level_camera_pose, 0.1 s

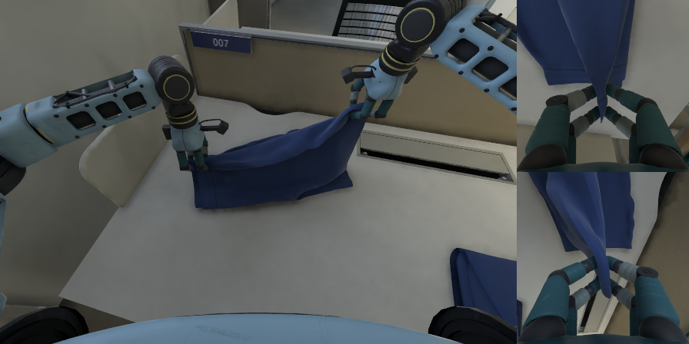R 250 342 419, -1 97 22, -6 -22 97, 0, tips 19 -9 129, 19 7 128, -19 8 129, -19 -7 129. L -156 439 326, 0 99 -12, 7 -12 -99, 1, tips 18 9 129, 19 -8 128, -19 -7 128, -19 7 129. Base. Head 0 55. Camera 1312, 0 82 57, 100 0 0
R563585355499597522494478597000t500500500i500500500m500500500r500500500 L461610332500599488507488401001t500500500i500500500m500500500r500500500 B500500500 E500500

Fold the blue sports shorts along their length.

R563591361499597522494478597000t500524485i500467475m500465473r500535472 L461612335501599485507485401000t500475484i500534475m500533475r500466474
